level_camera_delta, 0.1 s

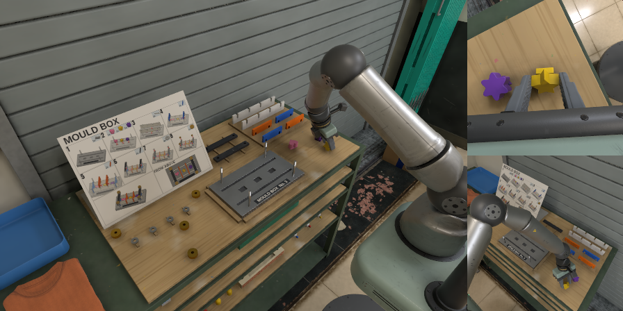R 371 761 979, 40 91 14, 33 0 -94, 38. Camera 807, 0 64 77, 100 0 0

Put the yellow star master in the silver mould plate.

R491484495497496500462
